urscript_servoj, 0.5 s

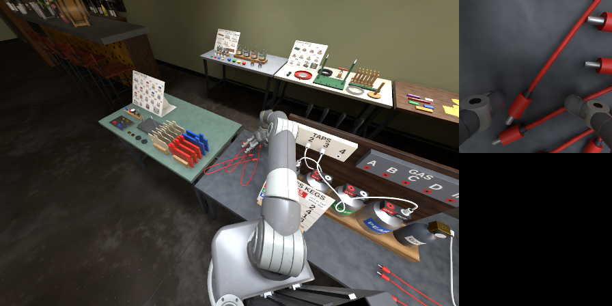R joints 24 75 9 50 -26 67 -132, 742 -232 786, -2 5 -100, -12 99 6, 67, tips 0 -47 171, 30 124 157, 0 43 173, -30 125 157. Torso joints 805. Base. Camera 16 141 1669, 62 -12 -77, -19 -98 0
servoj([0.4165, 1.3088, 0.1654, 0.8750, -0.4588, 1.1741, -2.3034])
rq_move(143)
set_thumb([0.000, -0.047, 0.171])
set_index([0.030, 0.124, 0.157])
set_middle([0.000, 0.043, 0.173])
set_ring([-0.030, 0.125, 0.157])
set_torso([0.805])
set_base([0.000, 0.000, 0.0000])

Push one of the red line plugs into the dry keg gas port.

servoj([0.4451, 1.1707, 0.1725, 1.0419, -0.4509, 1.1430, -2.2930])
rq_move(187)
set_thumb([0.000, -0.033, 0.158])
set_middle([0.000, 0.029, 0.160])
set_base([0.000, 0.000, -0.0001])
